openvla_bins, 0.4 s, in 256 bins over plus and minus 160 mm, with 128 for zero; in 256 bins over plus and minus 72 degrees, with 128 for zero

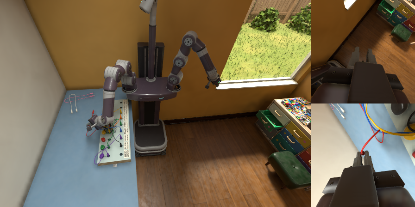R -468 153 1083, -76 26 60, 54 76 35, 11. L 504 -159 1275, 47 32 82, 59 58 -56, 25. Base. Camera 1043, 5 -71 -70

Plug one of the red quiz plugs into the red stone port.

143 149 103 155 97 90 1 128 128 128 128 128 128 67 128 128 128
